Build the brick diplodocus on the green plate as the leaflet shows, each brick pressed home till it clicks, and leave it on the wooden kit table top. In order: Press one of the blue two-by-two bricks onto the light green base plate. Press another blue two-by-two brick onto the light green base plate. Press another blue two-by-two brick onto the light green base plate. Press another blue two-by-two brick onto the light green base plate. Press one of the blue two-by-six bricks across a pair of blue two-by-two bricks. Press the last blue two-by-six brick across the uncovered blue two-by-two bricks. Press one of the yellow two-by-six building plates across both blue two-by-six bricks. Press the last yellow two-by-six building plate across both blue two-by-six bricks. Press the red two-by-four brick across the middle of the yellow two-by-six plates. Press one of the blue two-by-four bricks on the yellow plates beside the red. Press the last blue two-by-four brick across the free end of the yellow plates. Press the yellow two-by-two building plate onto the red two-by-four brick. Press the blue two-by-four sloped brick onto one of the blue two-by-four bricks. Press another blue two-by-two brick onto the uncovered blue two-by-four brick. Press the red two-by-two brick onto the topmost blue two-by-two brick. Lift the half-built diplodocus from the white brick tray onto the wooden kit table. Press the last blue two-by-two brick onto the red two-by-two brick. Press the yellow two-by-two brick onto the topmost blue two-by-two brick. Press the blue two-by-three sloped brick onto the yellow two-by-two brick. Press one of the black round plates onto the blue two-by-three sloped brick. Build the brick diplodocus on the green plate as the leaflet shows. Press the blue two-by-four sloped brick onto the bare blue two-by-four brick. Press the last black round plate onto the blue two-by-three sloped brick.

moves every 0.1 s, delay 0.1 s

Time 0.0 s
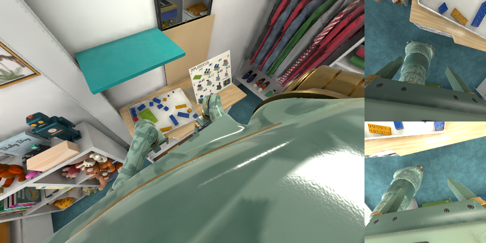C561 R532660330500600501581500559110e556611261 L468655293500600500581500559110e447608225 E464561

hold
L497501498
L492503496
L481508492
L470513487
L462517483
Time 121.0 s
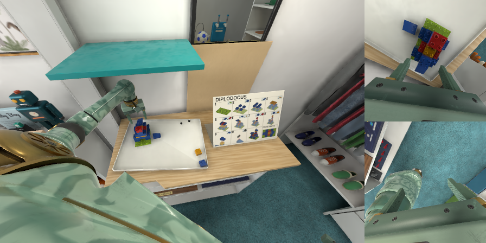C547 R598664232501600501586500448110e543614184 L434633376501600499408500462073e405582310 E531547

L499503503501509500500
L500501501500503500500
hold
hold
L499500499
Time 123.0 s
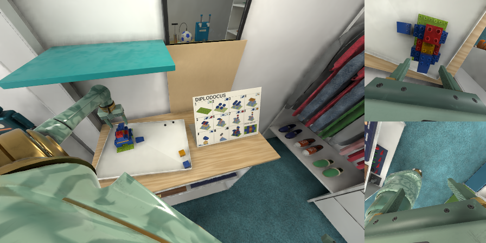C547 R598664232501600501586500448110e543614184 L404635366501600500405501468073e391577295 E531547

L470500486500497501500 B511488486
L472500486500497501500 B511489486
L474500487 B510490487
L475501488499498500500 B509490488
L477500489499498500500 B509491490
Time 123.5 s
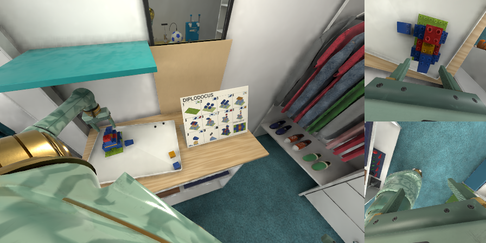C547 R598664231500600501586500448110e543614184 L389635359500600500407500464073e386577287 E531547

L481500490500498500500 B508492491
L484500492500498500500 B506494492
L487500493 B505495493
L490500494500499501500 B504496495
L494500497 B503497497
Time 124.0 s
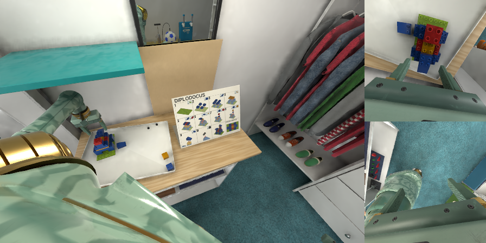C547 R598664232501600501586500448110e543614184 L380635355501600500408501461073e385577283 E531547

L497499499
hold
hold
hold
hold
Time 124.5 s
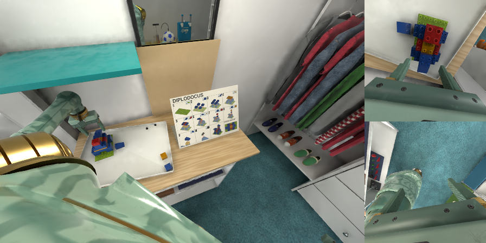C547 R598664232501600501586500448110e543614184 L379635355500600500408500460073e384577283 E531547

L501503501
L501507501
L501513501
L501517500
L501518500
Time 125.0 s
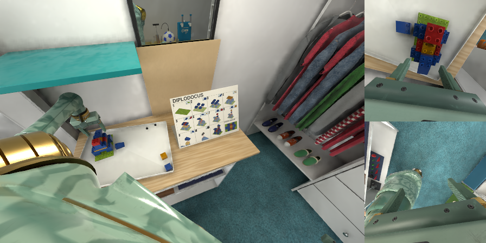C547 R598664232501600501586500448110e543614184 L379639355500600500408500461073e386579283 E531547

L501516500
L500512500
L500508499
L500503500
hold
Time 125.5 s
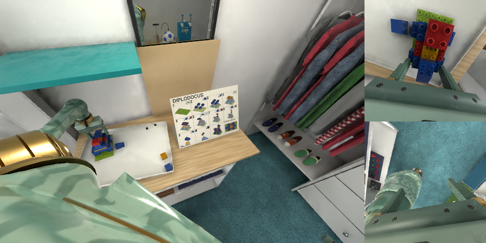C547 R598664232501600501586500448110e543614184 L379646355500600500408500461073e387581284 E531547

hold
L500500500500500500460
L500500499500500500460
L500499499500500500460
L500499500500500500490
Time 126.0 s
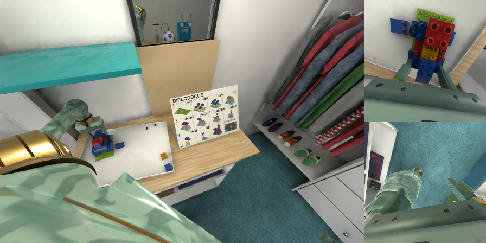C547 R598664232501600501586500448110e543614184 L379646355500600500408500461062e387581284 E531547

L500499500500500500490
L500499500500500500490
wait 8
L500495499
L501491499
L502485499
L505479499500499500500
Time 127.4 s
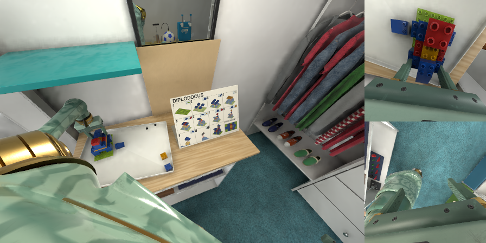C547 R598664232501600501586500448110e543614184 L380644355500600500408500461062e387581283 E531547

L514473495500496500500
L525470492500493500500
L537475488500489500500
L545483486499486499500e495494493
L550491484499485499500e497496496
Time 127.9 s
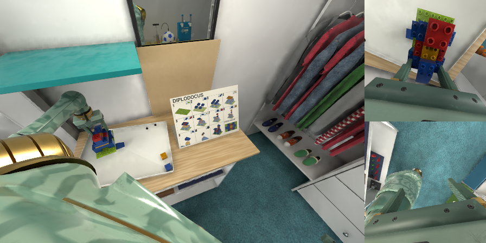C547 R598664232501600501586500448110e543614184 L392631351499600501414500449062e382576279 E531547

L552496483499485499500e498497499
L553500482499485499500
L553502482499485499500
L553503483499485499500
L554503484500485499500e503495518
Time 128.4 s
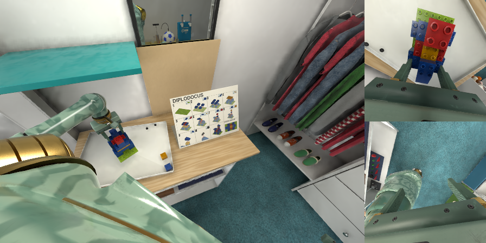C547 R598664232501600501586500448110e543614184 L418630342499600500430500428062e381573281 E531547

L554503484500485499500e506497523
L554502484500485499500e509498527
L554502484499485499500e514502530
L554502485499484499500e521510530
L554503486499484498500e528522525
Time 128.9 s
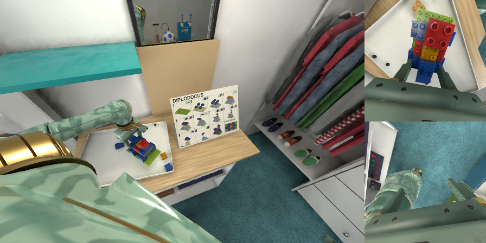C547 R598664232501600501586500448110e543614184 L446632334499600500452500412062e388574295 E531547

L554503487500485498500e534530520
L555503488500485499500e540532520
L555502490500485499500e544530519
L555503491499485499500e547527518
L555504492499485499500e549524515
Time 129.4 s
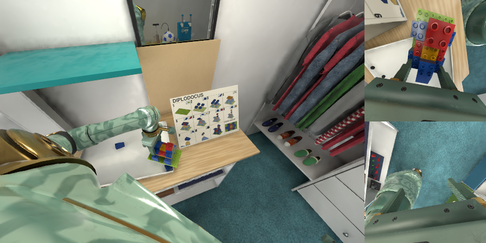C547 R598664232501600501586500448110e543614184 L470634328499600500476500403062e404586304 E531547

L554506494500485499500e550521512
L552508495500486499500e549519508
L546511497500487499500
L537514498500489499500
L524515499500493499500
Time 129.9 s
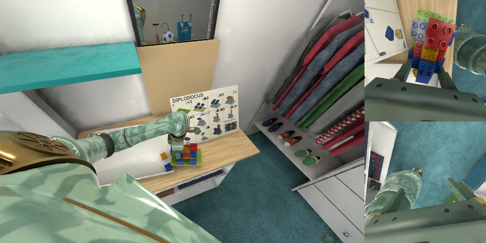C547 R597664232501600501586500448110e543614184 L499639326499600500504500400062e433598309 E531547

L513515499500497499500
L504512500
L500509500500499499500
L499506500
L500504500
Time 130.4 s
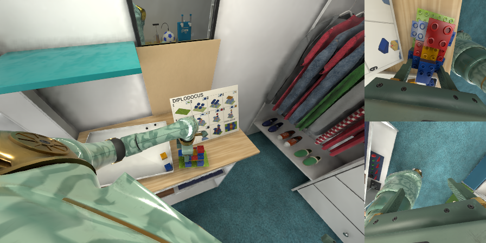C547 R598664232501600501586500448110e543614184 L504646325500600500508500400062e436601306 E531547

hold
hold
hold
L499500500
L499501500500500500510
L500500500500500500509
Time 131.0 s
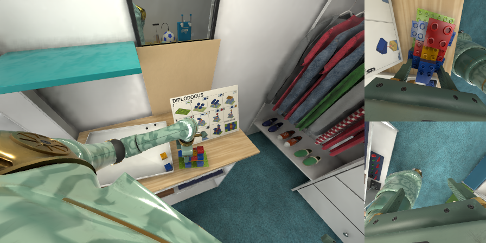C547 R598664232501600501586500448110e543614184 L504647326500600500509500400072e436601306 E531547

hold
hold
L500498499
L499490499
L498480499
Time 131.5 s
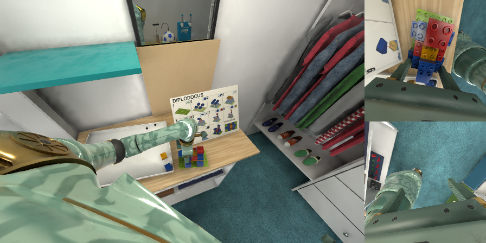C547 R598664232501600501586500448110e543614184 L504645325500600500509500400071e436601307 E531547

L494468497500497500500e494488512
L488464493500494500500
L479477489500489500500
L471498485500485500500
L467517482499483500500
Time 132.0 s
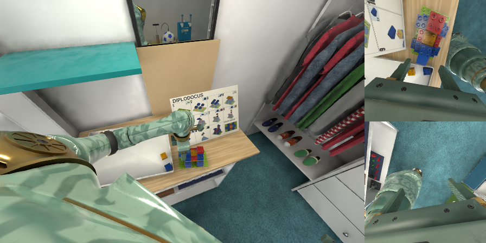C547 R598664232500600501586500448110e542614184 L496634321500600500523500403071e427595310 E531547

L468527483499484501463e467508472
L471532484500485501500
L474532487500487500500
L481527491500491500500
L489520494500495500500
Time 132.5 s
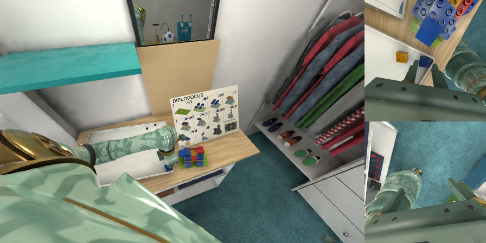C547 R598664232501600501586500448110e543614184 L482649314500600500546500411034e413598297 E531547

L496511498
L499504499500499500500
L500500500
hold
hold
L500501500
